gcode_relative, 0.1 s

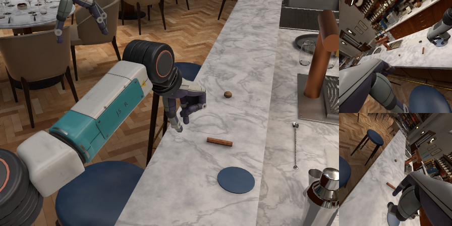R 591 -323 135, 11 -15 -98, 84 54 2, 7, tips 16 26 120, 16 60 121, 6 36 85, -9 31 77, -18 32 69. L 447 -60 285, 0 0 -100, -100 0 0, 93, tips 15 10 122, 21 -103 119, 4 -105 123, -13 -106 119, -28 -101 98. Camera 263 -874 572, 39 74 -54, 89 -46 0

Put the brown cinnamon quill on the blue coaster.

T1 G91 G1 X19.5 Y5.7 Z-8.8 A-0.7 B-0.2 C2.3 S10.7
T1 M100 (thumb) 0.3 6.1 -1.8
T1 M100 (index) 0.9 -7.0 -0.6
T2 G91 G1 X-0.1 Y-0.2 Z0.0
